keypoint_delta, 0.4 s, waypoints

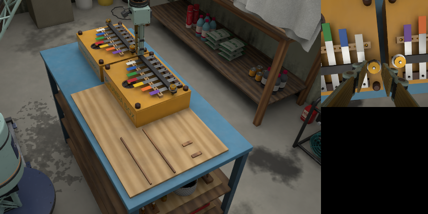R -80 888 1400, 0 100 0, -29 0 96, 39. Base. Camera 1072, 2 68 73, 100 -3 0

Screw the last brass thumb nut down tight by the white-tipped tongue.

R500500500498500517501500484 B500500500
